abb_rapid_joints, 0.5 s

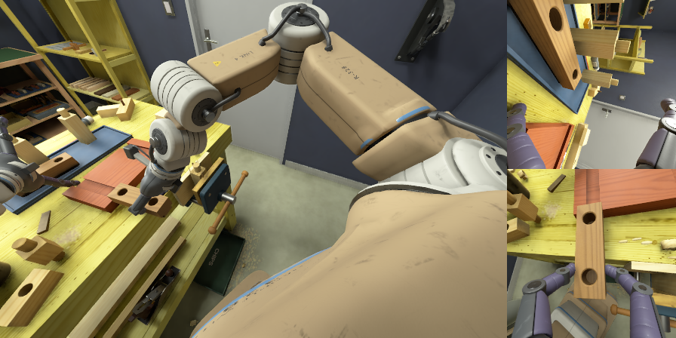R joints 109 15 -101 111 -54 -12 -110, 419 1 953, 35 43 -83, 49 -84 -23, 39, tips 0 -29 145, 0 26 146. L joints 80 30 -85 76 -11 -31 -82, 711 166 1001, 91 -26 -31, 34 8 94, 126, tips 0 102 126, 0 -100 130. Torso joints 455. Base. Head -40 48. Camera 87 -50 1322, 51 -43 -74, -64 -77 0
T_ROB_R: MoveAbsJ [109.4,14.6,-101.4,111.5,-54.2,-11.8,-109.6], vmax, fine, tool0;
T_ROB_R: g_MoveTo 38.9;
T_ROB_R: Set_thumb [0.0,-29.5,145.4];
T_ROB_R: Set_index [0.0,26.0,146.3];
T_ROB_L: MoveAbsJ [79.6,29.8,-85.2,75.7,-10.8,-30.6,-81.6], vmax, fine, tool0;
T_ROB_L: g_MoveTo 126.1;
T_ROB_L: Set_thumb [0.0,101.6,126.4];
T_ROB_L: Set_index [0.0,-100.0,130.1];
Set_torso [454.9];
Set_base [0.0,0.0,0.0];
Set_head [-39.9,47.9];

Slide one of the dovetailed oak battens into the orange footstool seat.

T_ROB_R: MoveAbsJ [108.9,15.0,-101.5,109.6,-53.2,-10.9,-112.0], vmax, fine, tool0;
T_ROB_R: g_MoveTo 24.2;
T_ROB_R: Set_thumb [0.0,-1.4,135.5];
T_ROB_R: Set_index [0.0,-13.9,126.4];
T_ROB_L: MoveAbsJ [79.6,29.8,-85.2,75.7,-10.7,-30.6,-81.6], vmax, fine, tool0;
T_ROB_L: Set_thumb [0.0,101.8,126.3];
T_ROB_L: Set_index [0.0,-103.5,127.6];
Set_base [0.1,-0.1,0.0];
